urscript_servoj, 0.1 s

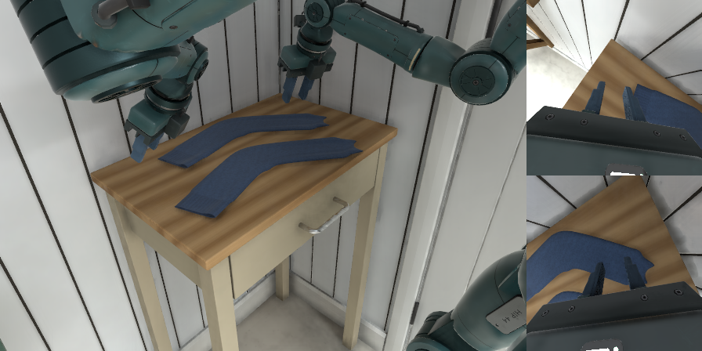R joints 22 5 -1 85 0 -85 22, 555 -275 869, 37 -9 -92, -36 -93 -6, 35. L joints 65 13 -93 62 37 -60 85, 629 85 869, 54 9 -83, 28 -96 7, 33. Torso joints 494. Base. Camera 76 419 1192, 54 -65 -54, -78 -63 -3
servoj([0.3880, 0.0957, -0.0210, 1.4878, 0.0060, -1.4900, 0.3805]) # right
rq_move(174) # right
servoj([1.1416, 0.2261, -1.6162, 1.0848, 0.6536, -1.0465, 1.4761]) # left
rq_move(179) # left
set_torso([0.494])
set_base([0.000, 0.000, 0.0000])

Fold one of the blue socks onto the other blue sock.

servoj([0.3883, 0.0950, -0.0221, 1.4883, 0.0049, -1.4913, 0.3806]) # right
servoj([1.1414, 0.2278, -1.6155, 1.0855, 0.6548, -1.0453, 1.4750]) # left
set_base([0.002, 0.012, -0.0543])
